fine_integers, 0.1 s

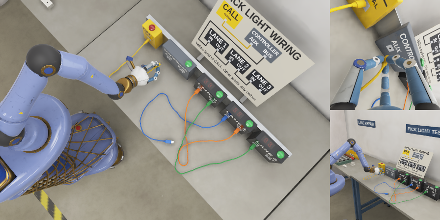R 664 -125 73, 88 0 -48, 23 -87 44, 9, tips 0 -12 146, 10 6 145, -12 8 147. Base. Camera 426 -451 1143, 11 13 -98, 72 -69 -1
66431,-12549,7312,24089,6370,14359,943,0,-1191,14647,988,589,14476,-1236,801,14658,0,0,0

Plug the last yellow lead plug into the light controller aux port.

66711,-12918,6872,24082,6417,14387,0,0,-1091,14547,688,389,14377,-936,701,14558,11,-7,-2
